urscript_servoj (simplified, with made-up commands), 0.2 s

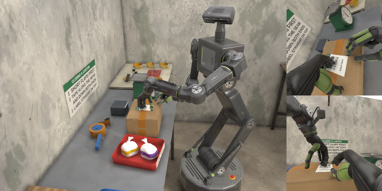R joints 3 6 -57 103 -82 -80 116, 439 -41 160, 87 3 -49, 39 -65 66, 15, tips 15 43 122, 21 72 126, 4 75 125, -10 43 56, -22 41 51. L joints 66 14 -69 71 74 -70 -24, 529 -13 157, -4 16 -99, -27 95 17, 75, tips 15 -2 124, 21 -93 125, 4 -91 125, -12 -93 122, -28 -94 107. Torso joints 471. Base. Camera 955 1336 959, -25 -86 -45, -95 31 -5
right: servoj([0.0579, 0.1134, -1.0028, 1.7961, -1.4330, -1.3989, 2.0193])
right: rq_move(214)
right: set_thumb([0.015, 0.043, 0.122])
right: set_index([0.021, 0.072, 0.126])
right: set_middle([0.004, 0.075, 0.125])
right: set_ring([-0.010, 0.043, 0.056])
right: set_little([-0.022, 0.041, 0.051])
left: servoj([1.1492, 0.2414, -1.2028, 1.2440, 1.2861, -1.2278, -0.4184])
left: rq_move(56)
left: set_thumb([0.015, -0.002, 0.124])
left: set_index([0.021, -0.093, 0.125])
left: set_middle([0.004, -0.091, 0.125])
left: set_ring([-0.012, -0.093, 0.122])
left: set_little([-0.028, -0.094, 0.107])
set_torso([0.471])
set_base([0.000, 0.000, 0.0000])

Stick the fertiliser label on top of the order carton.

right: rq_move(215)
right: set_thumb([0.015, 0.044, 0.123])
right: set_index([0.022, 0.073, 0.126])
right: set_middle([0.005, 0.075, 0.125])
right: set_ring([-0.010, 0.043, 0.055])
right: set_little([-0.021, 0.041, 0.051])
left: servoj([1.1456, 0.2394, -1.2178, 1.2426, 1.2749, -1.2401, -0.4083])
left: rq_move(57)
left: set_middle([0.004, -0.090, 0.125])
left: set_ring([-0.013, -0.093, 0.122])
left: set_little([-0.028, -0.094, 0.108])
set_base([0.000, 0.000, 0.0004])
